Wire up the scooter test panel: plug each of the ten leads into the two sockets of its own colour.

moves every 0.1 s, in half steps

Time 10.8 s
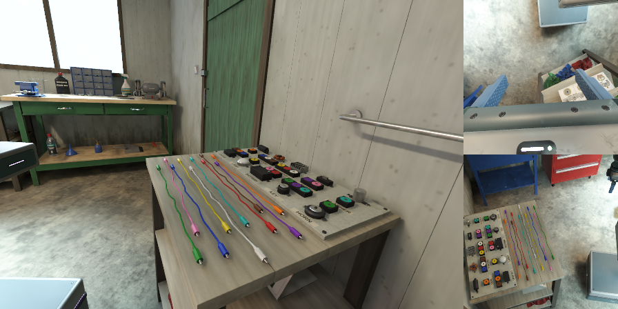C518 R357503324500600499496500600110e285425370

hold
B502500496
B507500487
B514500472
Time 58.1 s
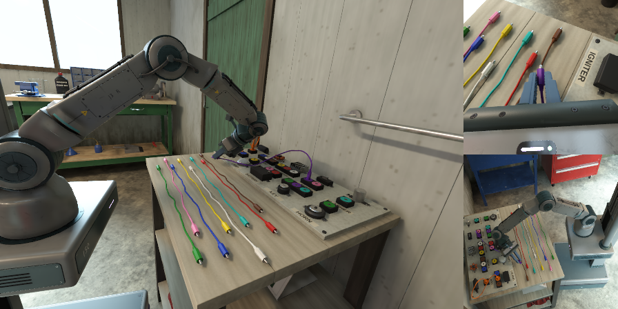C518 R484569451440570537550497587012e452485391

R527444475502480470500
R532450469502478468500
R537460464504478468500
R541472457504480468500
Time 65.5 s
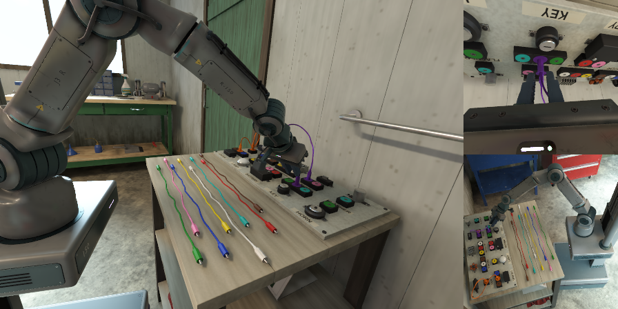C518 R547558395549575544432502573018e444470348

R456456498502516521500
R449468513505522527500
R446482529506524532500
R448496539506526534500
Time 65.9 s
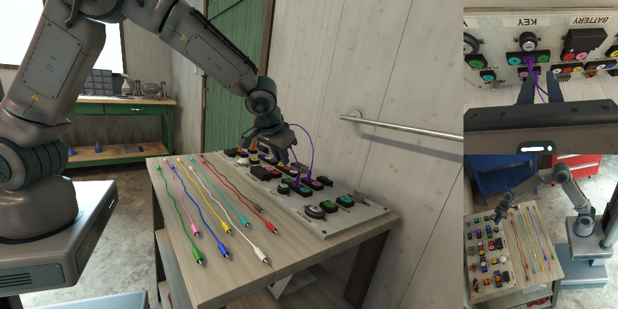C518 R538551397543581540442491581018e436463356

R453504546506526534500
R452506550506526534500
R452506548506524532500
R452506548506524532500
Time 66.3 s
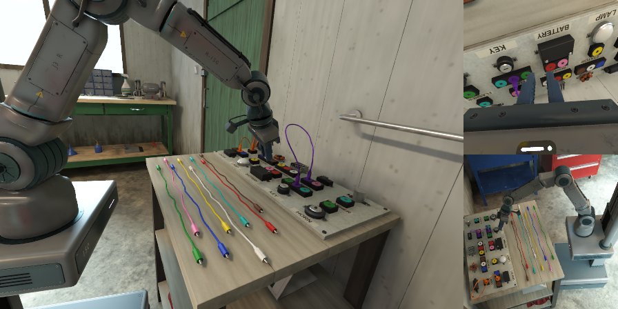C518 R527552407529588537464474590018e433462364

R454506548506526534500
R452506550504526533500
R452506550504526533500
R452506548506524532500
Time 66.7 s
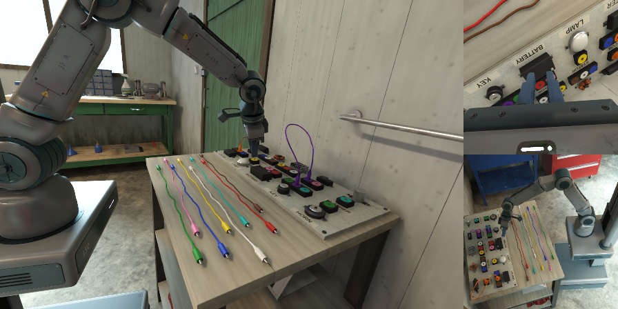C518 R517553418515592537489465593018e433462370

R454506548506524532500
R454506548506526532500
R454504550506526534500
R452504548506526534500e502506525
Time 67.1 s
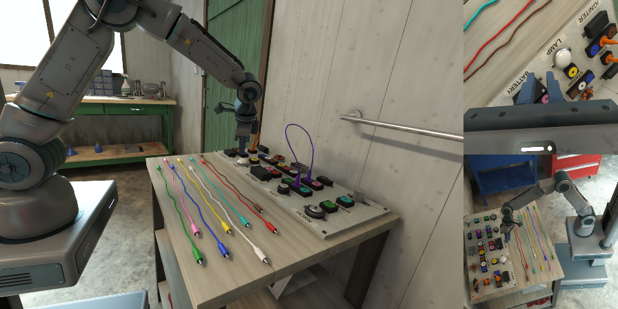C518 R509554427503592539511461591018e433463374

R454506548506526532500
R452506550506524532500
R452506548506524532500
R454504548506524532500
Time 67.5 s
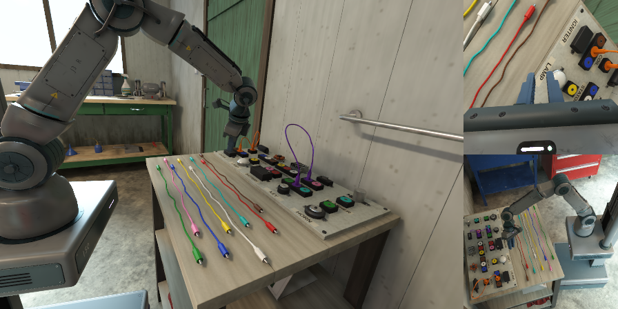C518 R498555438488589545540463584018e433464378

R454504550506526532500
R454506548506526534500
R452508548506526534500
R452508548506524532500
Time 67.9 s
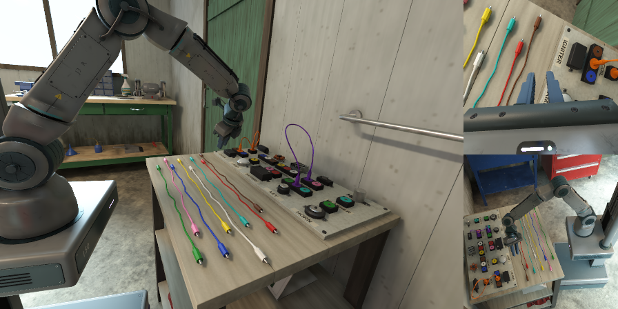C518 R490557447478583551560470574018e434466381

R454510548506524532500
R457514547506526532500
R457518545506526532500
R455520545506526532500
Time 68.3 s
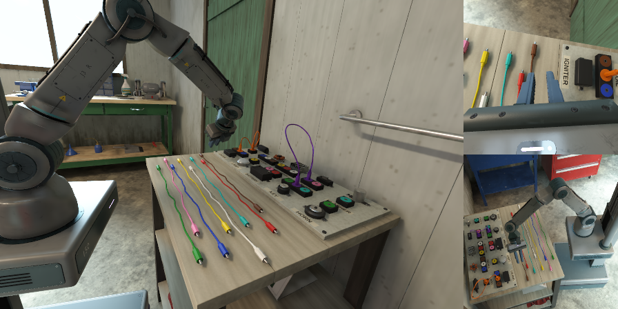C518 R480559458470575559578483561018e436467383

R457524545507524530500
R459528543505522527500
R465526536504516521500
R473520527502510511500
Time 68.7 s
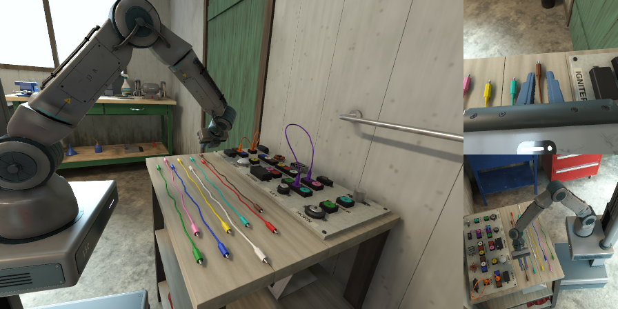C518 R471565468466565568589499545018e438470386

R485510515
R495504505
hold
hold
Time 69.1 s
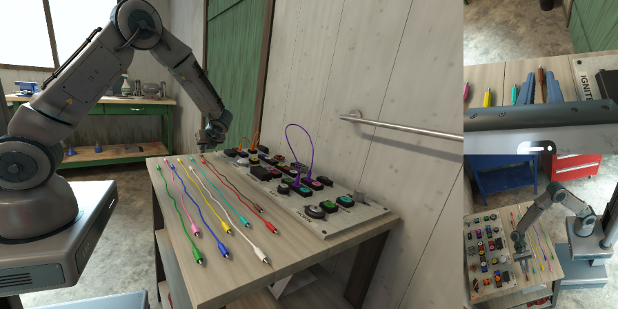C518 R469567470467564569590500544018e438470386

R495514507
R491528517502498500500
R488540522
R488542520
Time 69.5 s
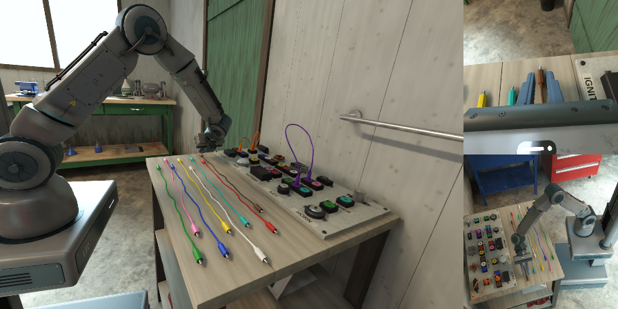C518 R468572473466564569590500544018e441473388

R489538516
R494530509
R497516504
hold
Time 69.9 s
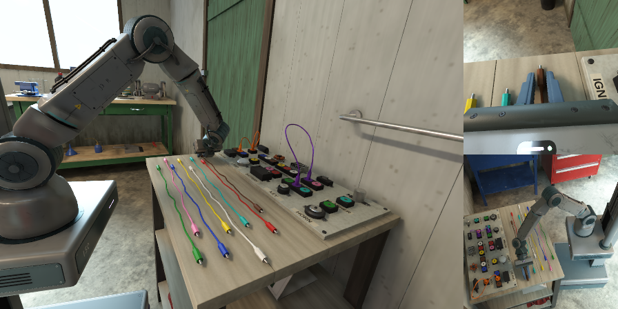C518 R466577475466563569590500545017e443476391

hold
R500504500500500502482
hold
hold
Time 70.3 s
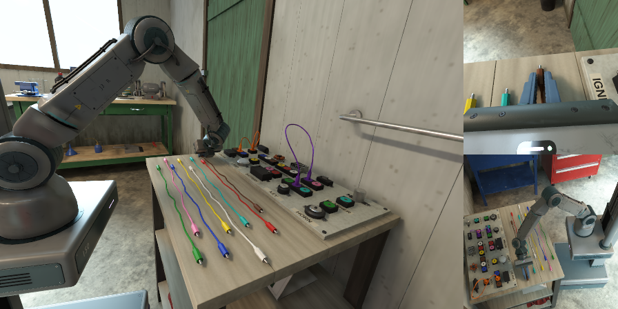C518 R466577475465563570590500544011e444476391

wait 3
R499486496498498500500
R501468492498498498500
R506448489496494491500
R512440482493490484500
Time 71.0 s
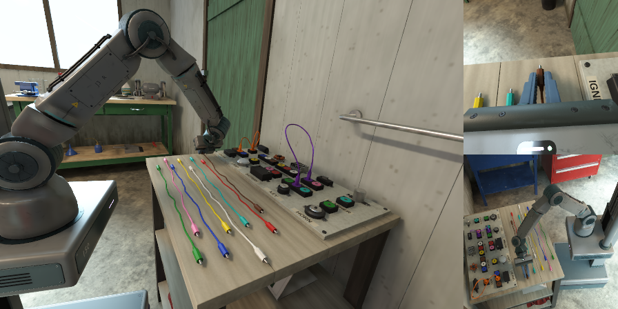C518 R467572474466565568589499546011e440473389

R516438479488484477500
R523440476487482473500
R531448475485480469500
R539454475485480469500
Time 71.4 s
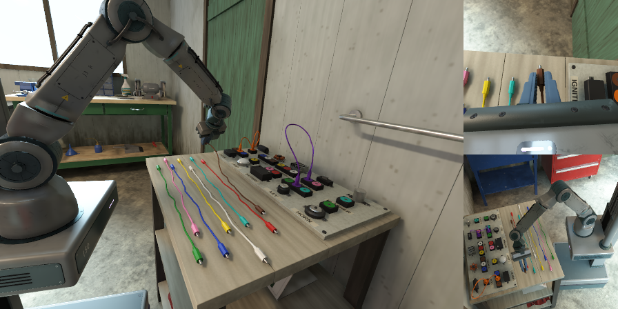C518 R471560469471577558581487557011e431466388

R547462476485480471500
R553468475487480471500
R557474476487480471500
R557476476485480469500
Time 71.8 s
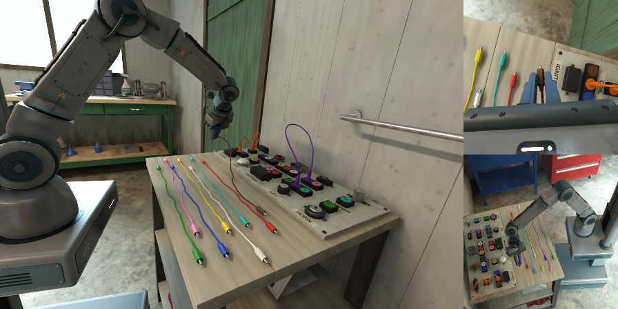C518 R480553464479586547570479568011e429465388

R559480476485480469500
R559482476485480469500
R563484477485480471500
R564484481485480471500
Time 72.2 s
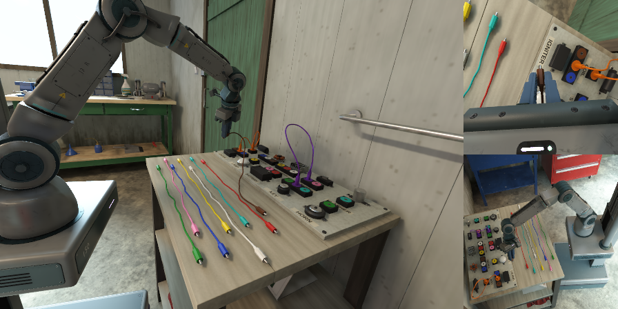C518 R494548459495594534552474581011e429466390

R564484485487480469500
R563486487487480469500
R565488490485480469500
R567490490485480469500
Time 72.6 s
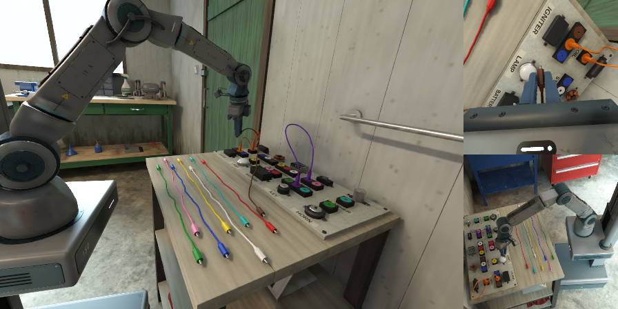C518 R506546456509596526535473590011e431468392

R566492494487480469500
R568494496487480471500
R569496501485480471500
R569496503485480469500
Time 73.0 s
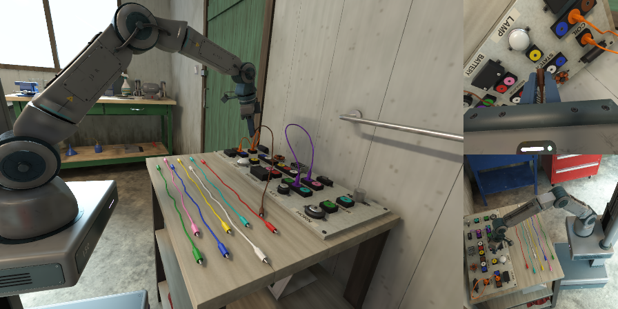C518 R522544455527595517514478597011e434471396

R566496504487480469500
R568500507487482469500
R566512508485482469500
R559522509485480469500
